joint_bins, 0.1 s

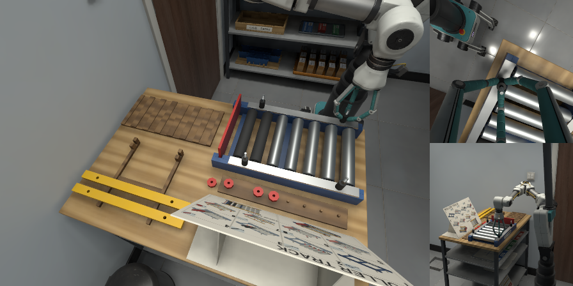R joints 112 46 -103 137 97 -82 95, 437 -108 87, 0 0 -100, 100 -9 0, 13, tips 0 -12 199, 10 7 198, -14 7 199. Torso joints 269. Base. Camera 1037 -318 683, -52 -24 -82, -32 94 -7

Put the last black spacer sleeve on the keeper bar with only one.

127 128 128 128 127 128 128 1 128 128 128 129 127 129 128 128 128 128 128 128 128
